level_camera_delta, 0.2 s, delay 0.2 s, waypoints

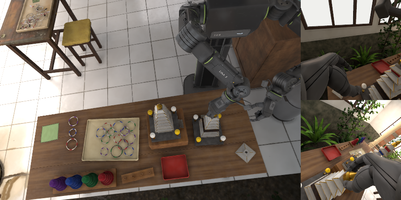R 189 948 337, 0 100 0, -91 0 -41, 20, tips 12 24 104, 20 56 105, 6 57 105, -8 34 55, -18 33 49. L 354 958 331, -64 76 -2, -3 0 100, 29, tips 12 -11 105, 12 -67 106, 6 -37 62, -8 -34 55, -18 -33 50. Base. Camera 2073, -12 90 41, 99 14 0

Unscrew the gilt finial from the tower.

R500499500500507500484t501511496i499495498m499490497r500500496l501501497 L499500500500500500499t500500500i500500500m500500499r500500500l500500499 B500500500
